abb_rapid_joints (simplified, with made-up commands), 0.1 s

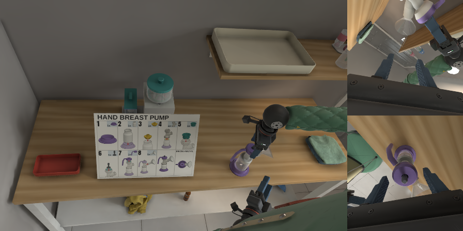R joints 27 74 -63 131 -124 75 5, 457 -376 184, 0 0 -100, 79 -61 0, 78. L joints 12 13 -90 104 -93 -35 43, 303 -342 174, 55 -82 15, 35 40 85, 50. Torso joints 908. Base. Camera 117 240 1014, 55 -33 -77, -37 -92 12
T_ROB_R: MoveAbsJ [27.3,74.2,-62.8,130.5,-124.4,74.9,4.6], v10, fine, tool0;
T_ROB_R: g_MoveTo 77.7;
T_ROB_L: MoveAbsJ [11.9,13.4,-90.3,104.1,-93.4,-35.5,42.6], v10, fine, tool0;
T_ROB_L: g_MoveTo 50.2;
Set_torso [908.4];
Set_base [0.0,0.0,0.0];

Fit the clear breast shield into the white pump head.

T_ROB_R: MoveAbsJ [28.9,75.8,-61.1,133.1,-121.5,77.0,4.9], v200, fine, tool0;
T_ROB_L: MoveAbsJ [11.9,13.4,-90.4,104.1,-93.4,-35.5,42.6], v10, fine, tool0;
